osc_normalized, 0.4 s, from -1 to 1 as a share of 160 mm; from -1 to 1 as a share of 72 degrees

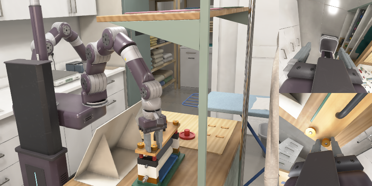R -115 -578 192, 1 -1 -100, 80 -60 1, 37. L 443 134 178, 0 0 -100, 0 -100 0, 94. Base. Camera -985 -994 693, 85 45 -28, 46 -89 -5

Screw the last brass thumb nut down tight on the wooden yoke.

[0.005, -0.001, 0.000, 0.002, 0.000, 0.002, 1.00, 0.000, 0.000, 0.000, 0.000, 0.000, 0.000, -1.00, 0.000, 0.000, 0.000]
